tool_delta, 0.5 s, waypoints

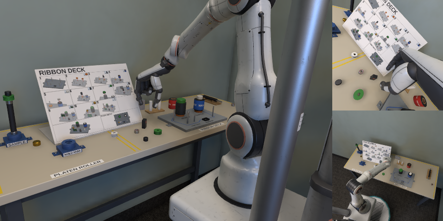R -66 334 1088, 0 100 2, -89 -1 46, 31, tips 21 30 176, 22 102 178, 9 62 106, -14 57 94, -30 56 85. Base. Camera 450, 2 32 95, 100 -5 0

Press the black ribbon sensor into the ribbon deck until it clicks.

R512505543501501474499t500500500i499500499m500500500r500500500l500500500 B500500500
